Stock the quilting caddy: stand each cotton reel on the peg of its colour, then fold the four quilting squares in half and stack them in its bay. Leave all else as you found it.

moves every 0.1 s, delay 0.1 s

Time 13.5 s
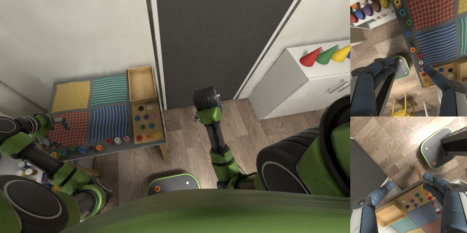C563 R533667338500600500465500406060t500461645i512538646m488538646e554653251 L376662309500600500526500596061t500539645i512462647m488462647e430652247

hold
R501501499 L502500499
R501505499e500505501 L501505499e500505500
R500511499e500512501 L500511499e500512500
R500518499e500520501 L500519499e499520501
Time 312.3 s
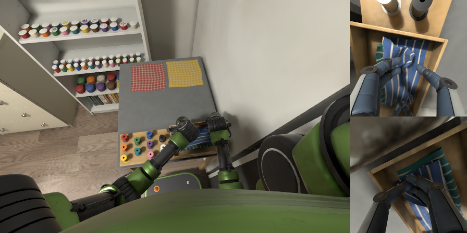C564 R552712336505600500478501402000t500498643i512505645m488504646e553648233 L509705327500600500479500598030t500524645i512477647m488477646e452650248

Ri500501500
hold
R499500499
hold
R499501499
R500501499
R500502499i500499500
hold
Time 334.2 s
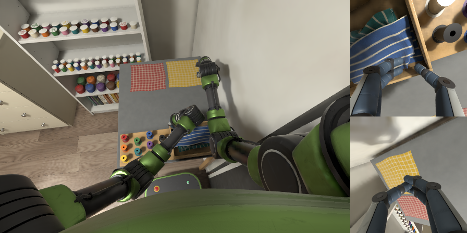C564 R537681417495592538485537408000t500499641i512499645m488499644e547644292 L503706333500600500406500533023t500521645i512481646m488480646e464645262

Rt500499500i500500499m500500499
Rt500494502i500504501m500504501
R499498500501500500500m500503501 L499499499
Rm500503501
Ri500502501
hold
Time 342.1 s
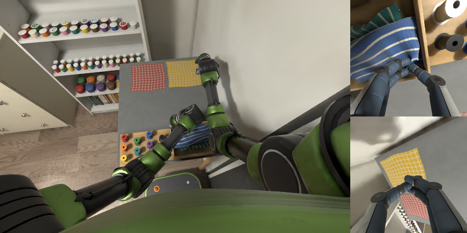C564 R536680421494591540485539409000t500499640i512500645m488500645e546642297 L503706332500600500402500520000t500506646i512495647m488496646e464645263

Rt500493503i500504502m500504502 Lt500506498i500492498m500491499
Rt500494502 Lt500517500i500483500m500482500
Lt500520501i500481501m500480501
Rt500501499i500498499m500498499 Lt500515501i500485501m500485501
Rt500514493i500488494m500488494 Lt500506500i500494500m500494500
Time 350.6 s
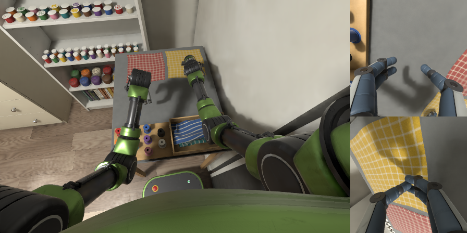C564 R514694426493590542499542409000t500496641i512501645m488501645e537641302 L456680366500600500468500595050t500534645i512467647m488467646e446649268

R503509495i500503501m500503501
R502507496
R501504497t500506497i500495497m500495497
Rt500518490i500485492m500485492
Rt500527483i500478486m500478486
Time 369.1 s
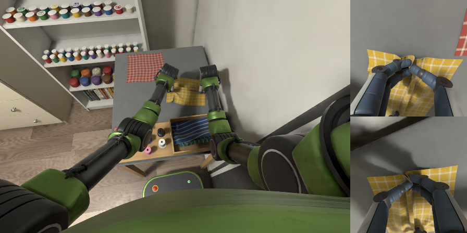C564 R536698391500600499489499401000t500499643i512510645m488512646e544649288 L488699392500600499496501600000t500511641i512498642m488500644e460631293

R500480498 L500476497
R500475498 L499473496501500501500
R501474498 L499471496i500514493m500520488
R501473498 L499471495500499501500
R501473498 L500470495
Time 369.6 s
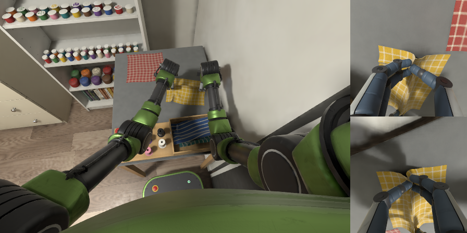C564 R536691390500600499489499401000t500499643i512510645m488511646e544649288 L488690391500600500496500600000t500511641i512498642m488501644e460632292

R501473497500501500500 L500470495500498500500
R502473497 L500470494500498500500
R502474497 L500470493
R502474496 L501471490
R502474494 L501473488500499500500
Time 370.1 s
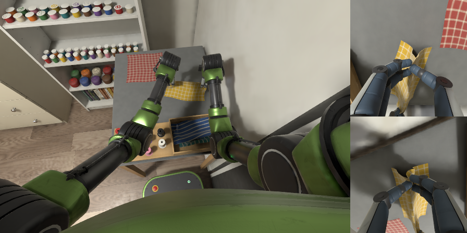C564 R536680389499600499488499401000t500499643i512510645m488511646e544648289 L489678389499600500493500600000t500511641i512498642m488501644e460633290

R503475491500501499500 L502476483500498500500
R503477488501501499500 L503480479501497500500
R504480484502501499500 L505484475502496500500
R504483481502500498500 L505488473502496501500
R505487478503500498500 L505492472502496501500
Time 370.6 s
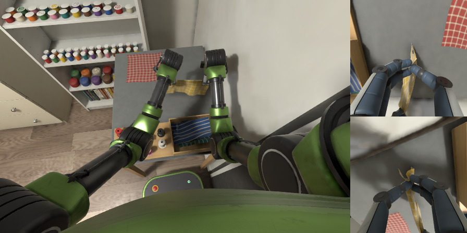C564 R538671385500600501487501401000t500499643i512510645m488511646e544649289 L491670381499600502490498600000t500511641i512498642m488501644e461636286

R506490476503500498500 L506495471502496500500m500520488
R506493475503500498500 L506497471502496500500
R506495475503500498500 L506497471502496500500
R506496474503500498500 L506497470502496500500
R506497474503500498500 L505497471503496500500
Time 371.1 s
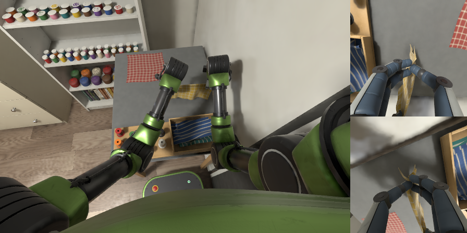C564 R540668377503600505487505401000t500500643i512510645m488511646e545652280 L493668371499600505485495599000t500511641i512498642m488501644e461641278

R505496476503500498500 L505498472
R505497479 L504497476502497501500
R504497483502500499500 L504498481
R503498487 L502498485501498500500
R502499492501500499500 L501499491
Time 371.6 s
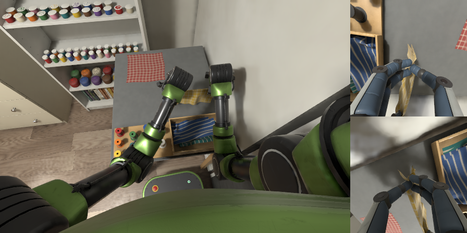C564 R542667368505600509487509401000t500500643i512510645m488511646e546654271 L496667361498600508481492598000t500511641i512498642m488501644e460645271

hold
hold
hold
hold
hold
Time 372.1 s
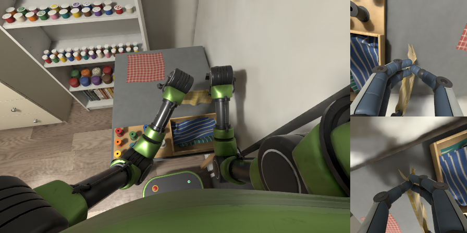C564 R543667367505599509488510401000t500500643i512510645m488511646e546654269 L496667360498600508480492598000t500511641i512498642m488501644e460646269

hold
hold
hold
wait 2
R500500497 L499500496
R500500494 L500500493
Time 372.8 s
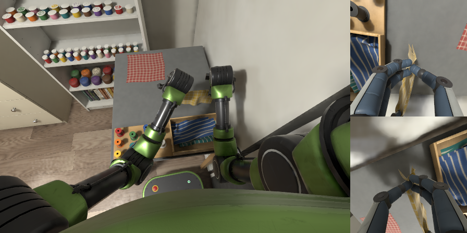C564 R543667367505599509488510401000t500500643i512510645m488511646e546654269 L496667360498600508480492598000t500511641i512498642m488501644e460646269

R501501490 L501501489501500500500
R502502486501501500500 L501502486502500501500
R502503482501501501500 L502503482
R502504479501501501500 L502504479502499500500
R502503478501501501500 L503504477502499500500
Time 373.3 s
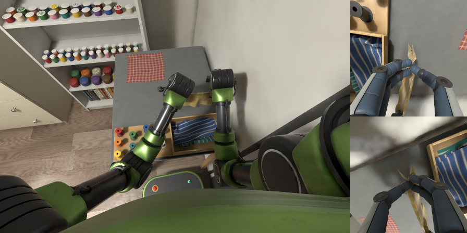C564 R543668363505599510487510401000t500500643i512510645m488511646e546655264 L497667356498600510480490598000t500511641i512498642m488501644e459647266

R503504477501501500500 L503504476503499500500
R503504477502501500500 L503504476
R503504477 L503504476502500500500
R503504477501501501500 L503505477502500500500
R503504477501502501500 L503505477503500500500
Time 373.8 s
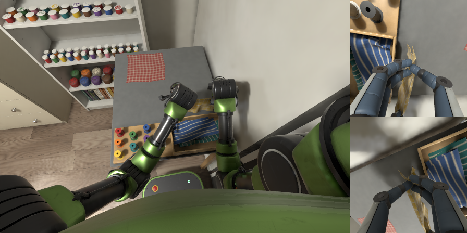C564 R545670354505599512486512402000t500500643i512510645m488511646e548655252 L498670346498599513479487597000t500511641i512498642m488501644e456651257

R503504477501502501500 L503505477503499500500
R502504477502502501500 L503504476503499500500
R502505477 L503505476503499500500
R502506477502501501500 L503505476
R503506477 L503506477502499501500
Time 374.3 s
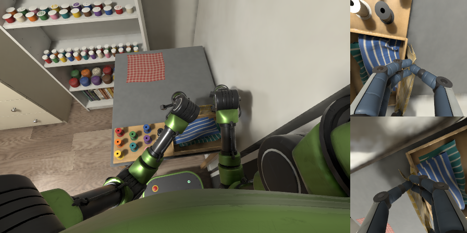C564 R546671346503599514483514402000t500500643i512510645m488511646e549655243 L500671338497599517479483596000t500511641i512498642m488501644e453653251

R503506478 L503506477502499501500
R503506478 L503507477503499500500
R502507478500501501500 L503508477503500500500
R502508478 L503508477
R502509478 L503509478502500500500m500520488
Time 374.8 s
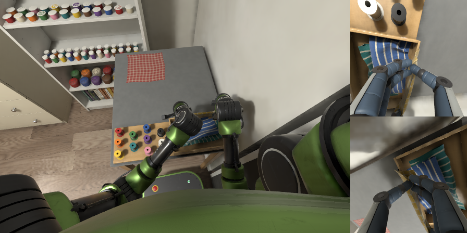C564 R547674337503599515483515403000t500500643i512510645m488511646e549652231 L501674329497598520478479595000t500511641i512498642m488501644e449654244

R503509479501501500500 L503509478503499500500
R503509479 L503510478
R503509479501501501500 L503510478503499500500t500479489
R503510479 L502511478503499501500
R503511479 L502511479503500501500
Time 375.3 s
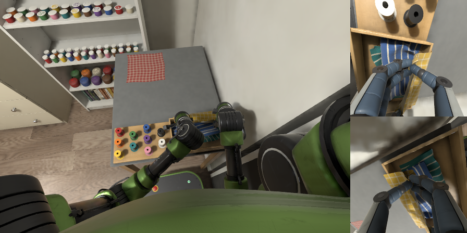C564 R548678329502599516481516403000t500500643i512510645m488511646e550649220 L503678321496597524477476594000t500511641i512498642m488501644e445655239

R503511480501500501500 L502512479503500501500m500521488
R503512480 L503512480
R502512481501500500500 L502513480502500500500
R502511482 L502512482502500500500t500478488i500514492
R502510484501500500500 L501511484503500500500
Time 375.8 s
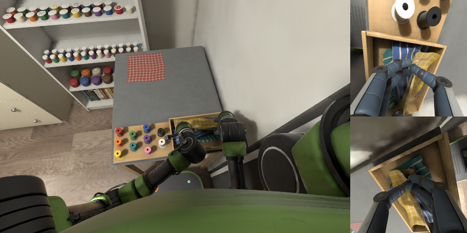C564 R549683321501599517481516403000t500500643i512510645m488511646e550643208 L504684312495596528477472593000t500511641i512498642m488501645e440655235

R502508487 L501510487
R501507490501500500500 L501507490
hold
L500502497
hold
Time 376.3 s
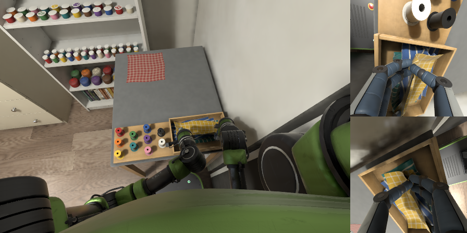C564 R550686317501598518481517403000t500500643i512510645m488511646e550640204 L504687308495595530477469592000t500511641i512498642m488501645e437655233

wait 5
R500500500
hold
hold
Rt500520485i500482491m500480490 Lt500481490i500512494m500517490
Rt500506495i500492497m500490496 Lt500491497i500501499m500503496
Rt500488502i500504501m500503500 Lt500504502i500489503m500487501
Rt500482503i500509502m500508501 Lt500508504i500484504m500482502
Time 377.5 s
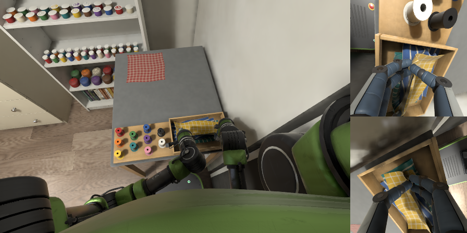C564 R550687316501598518481518403000t500497642i512509645m488510645e550640204 L504687308495595530477470593000t500510642i512496643m488498645e437655233

R500499500t500480503i500510502m500510501 Lt500511505i500483504m500481502
Rt500488502m500507501 Lt500507503i500490502m500488501
Rt500496501i500503501m500502501 Li500497501m500495501
hold
R500500498t500501500 L500499498i500501500m500501500
R500499496499500500500i500499500 L500499496
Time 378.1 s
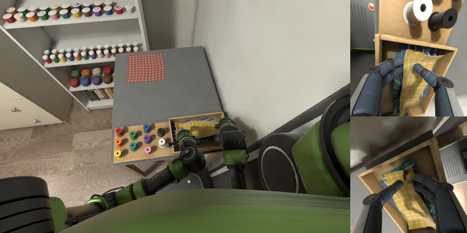C564 R550686317501598518481518403021t500480646i512519647m488518647e549640204 L504687308495595530477470593021t500519646i512482647m488481647e437655233

R501498493498500500500 L501498493499500500500
R501496491497500499500 L501496491498500500500
R501494489496500499500 L501494489496500499500
R501492488495500499500 L501492488496500499500
R501490488495500499500 L501490488495500499500
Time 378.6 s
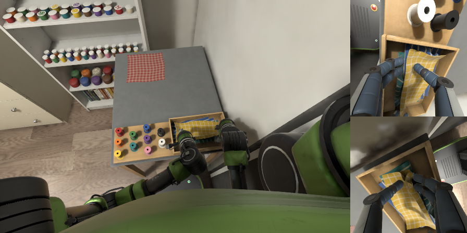C564 R551686314501599515481515403020t500481646i512518647m488518647e549640203 L505686305495596528477471593020t500519646i512482647m488482647e437655233

R501488489495500499500 L502488489495500500500
R501486491495500499500 L501486491495500500500
R501484495495500500500 L501484495496500499500
R500483502495500500500t500497500i500503500m500503500 L499483502496500499500t500503500i500497500m500497500
R498483510495500500500 L498482510
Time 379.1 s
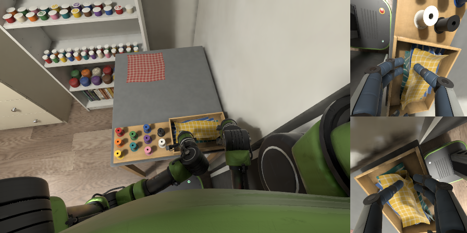C564 R551681310503600508481509402020t500481646i512518647m488518647e549640203 L505681301496597522477478595020t500519646i512482647m488482647e438655234

R496483518496500499500t500494500i500506500m500506500 L497483518497500500500t500506500i500494500m500494500
R496483525496500499500 L496483526497500500500m500495500
R495483530 L496483531
R495483534 L495483534
R495486529 L495486529
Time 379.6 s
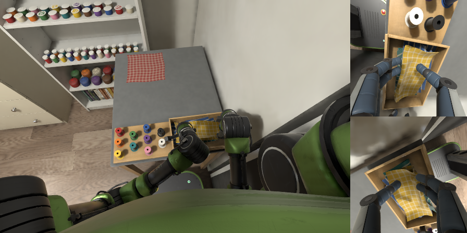C564 R550674317503600503481503402032t500475646i512524647m488523647e550647217 L504674308497598518477482596032t500525646i512476647m488476647e444655237

R497491519 L496491518
hold
R499498501
hold
hold
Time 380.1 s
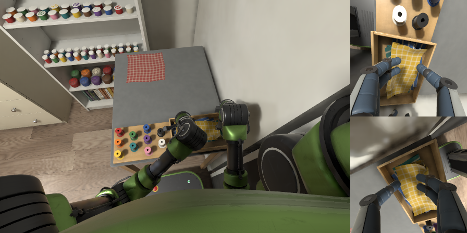C564 R549671324503600502481502402033t500474646i512524647m488524647e549651228 L503671315497598517477483596033t500526646i512476647m488476647e447655240

R498499503t500497500i500504500m500504500 L496499505t500494500i500505500m500504500
R497499507 L492499512i500506500m500505500
R495498513 L486498522501500500500t500494500m500505500
R493498518500499501500 L481497531t500494500i500506500m500505500
R491498524 L477496539502500500500t500494500i500506500m500505500
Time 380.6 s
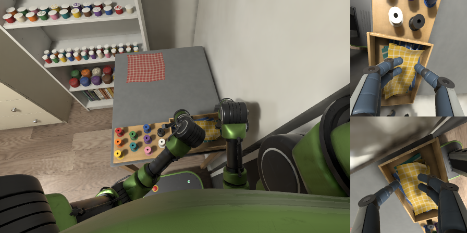C564 R548670326503600502481503402039t500472646i512527647m488527647e549652230 L501671319497598518477482596023t500520646i512481647m488479647e447655241

R489497528499499501500 L473495546t500494500i500506500m500505500
R489497530499499501500 L470496549502500500500t500494500i500506500m500505500
R489497531 L469497551t500494500i500506500m500505500
R488497531500499501500 L468499551502500500500t500494500i500506500m500505500
R488497530500499501500 L468500550503499500500t500494500i500506500m500505500
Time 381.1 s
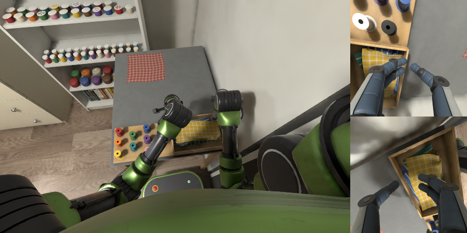C564 R544670337502600501482501402039t500471646i512528647m488528647e549655244 L491669337497598519477481595007t500512646i512489647m488486647e449654247

R487498529500499501500 L468502550505499500500i500506500m500505500
R486499529500499501500 L468505549506499500500m500505500
R485500529500499501500 L468507549506500501500m500505500
R484501529500499501500 L468508549506500501500t500495498i500504498m500503499
R483502529500498501500 L468509549506500501500t500491495i500507496m500505497
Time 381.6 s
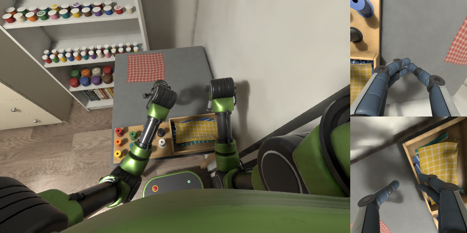C564 R539669350501600500483500401039t500471646i512528647m488528647e547655257 L478671358497597524476476594000t500506646i512495647m488493647e449652255

R482503528500497500500 L468509549506499501500t500488494i500509495m500507496
R482504527500497500500 L468509549506499500500t500487493i500511495m500509496
R481505526500497500500 L468509549506499500500i500510496
R480506525501497500500 L468510548507499501500t500496498i500504498m500502499
R480506525501497500500 L469511548507499501500t500501500i500501500m500499501
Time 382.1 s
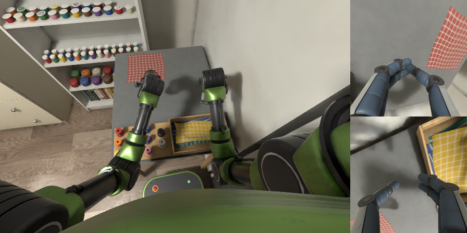C564 R532671361500600500487500401039t500471646i512528647m488528647e545654268 L465675378495595531476469592000t500502644i512497646m488496645e448650265

R479507524501497500500 L471513549507500501500i500500499m500498501
R479507524500497500500 L473516549i500501499m500499500
R479507524500497500500 L475520549504500500500t500498499m500500499
R480507524500497501500 L478523548504500500500
R481507523 L482524544504500501500m500501500
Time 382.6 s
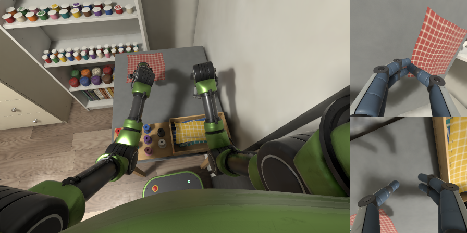C564 R524674372501600500491500400039t500471646i512528647m488528647e542652277 L454681399494593537476462589000t500504645i512496646m488494646e447644277

R483506520501498501500 L485523539504500501500
R487504515501498500500 L489519530
R490502511 L492514522502500500500
R494501506 L496508513
hold
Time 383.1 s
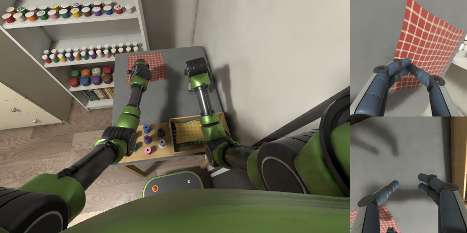C564 R518677379500600500494500400039t500471646i512528647m488528647e539650283 L448690414494591541476459588000t500504644i512496646m488494646e446636290

hold
hold
hold
L500503499
L500507499
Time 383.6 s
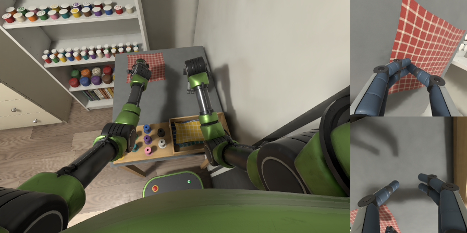C564 R517677380500600500494500400039t500471646i512528647m488528647e539650284 L447691416494591542476458588000t500504644i512496646m488494646e446635292

L500511499
L500512500501501500500
L499513499
L499512499
L499508499
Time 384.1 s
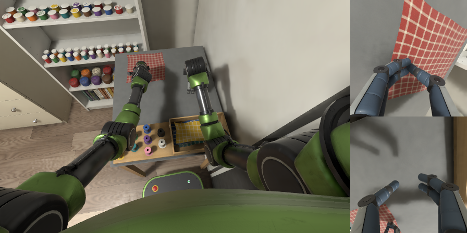C564 R517677380500600500494500400039t500471646i512528647m488528647e539650284 L447697416494590542476458587000t500504644i512496646m488494646e446634293

hold
hold
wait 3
L500500499i500503500
L500501499
hold
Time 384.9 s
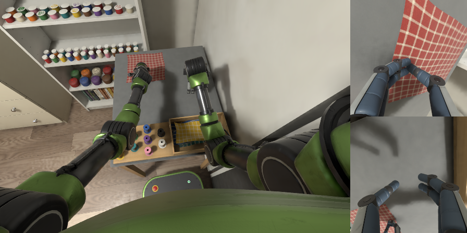C564 R517677380500600500494500400039t500471646i512528647m488528647e539650284 L447698416494590542476458587000t500504644i512496646m488495646e446633293

L500500498i500502499
L501499496t500491497i500507497m500504498
L501499493499499500500t500481490i500515492m500513494
L503500489498499500500t500472481i500523486m500521488
L504502486497499500500t500473481i500524486m500521488
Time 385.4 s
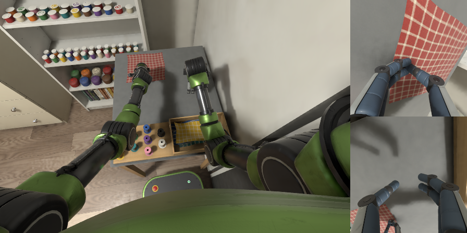C564 R517677380500600500494500400039t500471646i512528647m488528647e539650284 L447698415494591542476458588000t500501644i512497646m488496645e446634292

L505502482497499500500i500523486
L506504479496499499500
L507503476496499499500t500478484i500520488
L507504475496500499500
L507506474496499499500
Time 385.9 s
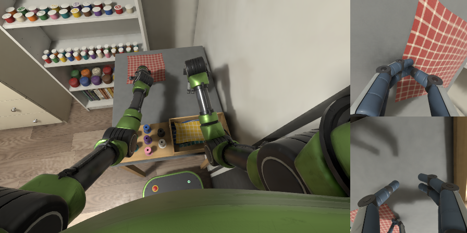C564 R517677380500600500494500400039t500471646i512528647m488528647e539650284 L449699409494592538475462589000t500498642i512501644m488498644e446638288

L506508474495499499500
L507509474495499499500
L507510473495499499500
L507511472495499499500
L507511471494499499500
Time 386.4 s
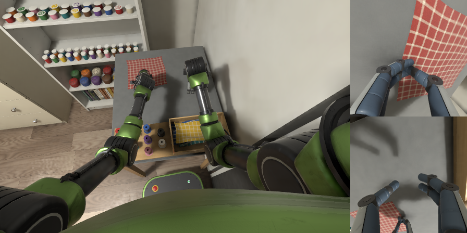C564 R517677381500600500494500400039t500471646i512528647m488528647e539650284 L453699400495594534473466590000t500498642i512502644m488499644e447643279

L507512470494499499500
L507512470494499499500
L508512469494499499500
L508512469493499499500
L508512469493499499500
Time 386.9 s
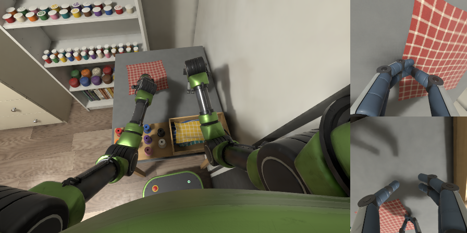C564 R517677381500600500494500400039t500471646i512528647m488528647e539650285 L455699391495595529472471591000t500499642i512502644m488499644e447646274

L508512469493499499500
L508511469493499499500
L508511468493499499500
L508511469493499499500
L508510469493499499500
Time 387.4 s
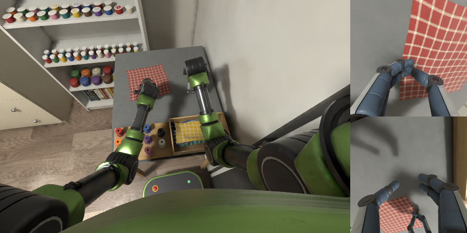C564 R517677381500600500494500400039t500471646i512528647m488528647e539650285 L459699381496597523471477593000t500498642i512502644m488499644e447649267

L508510469493499499500
L509509469493499499500
L509509469494499499500
L509508470494499499500
L508508470494499499500
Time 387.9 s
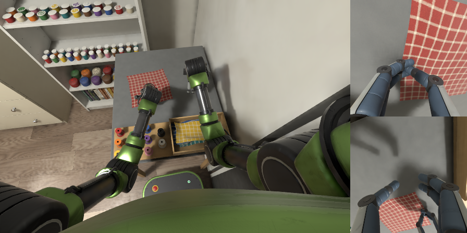C564 R517677381500600500494500400039t500471646i512528647m488528647e539650285 L462699370497599517470483594000t500498641i512503644m488499644e447651261

L508507470494499499500
L508507470494499499500
L508506471494499499500i500517489
L508506473
L507505476495500499500
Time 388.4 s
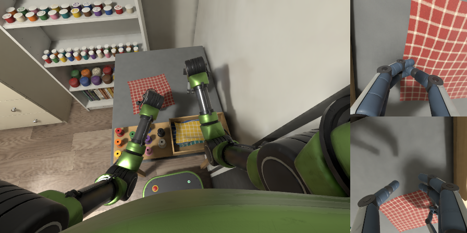C564 R517677381500600500494500400039t500471646i512528647m488528647e539650285 L466699360498599510468490594000t500498641i512503644m488499643e446653255

L506504480
L504504484496499500500
L503504489
hold
L500504496499500500500
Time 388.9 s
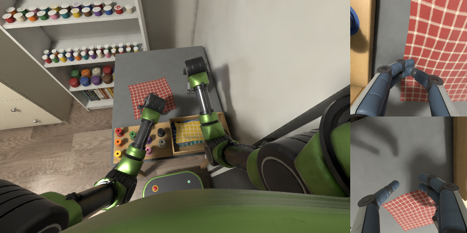C564 R517677381500600500494500400039t500471646i512528647m488528647e539650285 L468699353499600506468494594000t500498641i512503643m488500643e446653252

hold
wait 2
R496500500500499500500 L499500498
R492501501 L498495498
R486502503500498500500 L495489501499500499500
R482503504500497500500 L490483505t500479485i500516490m500516491
